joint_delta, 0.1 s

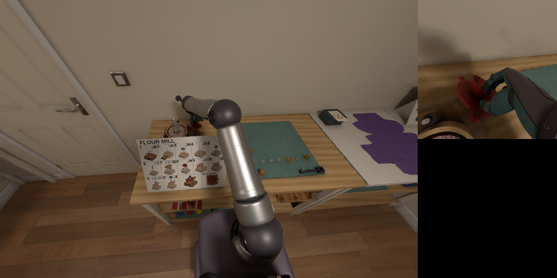R joints -14 58 11 59 -39 48 87, 731 194 111, 0 25 -97, 74 -65 -17, 20, tips 15 29 124, 24 65 125, 6 64 125, -10 40 66, -22 39 59. Torso joints 726. Base. Camera 21 149 758, 65 -5 -76, -8 -100 0

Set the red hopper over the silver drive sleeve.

R500500500500500500500494t500504500i500496500m500495500r500500499l500500499 B500500500
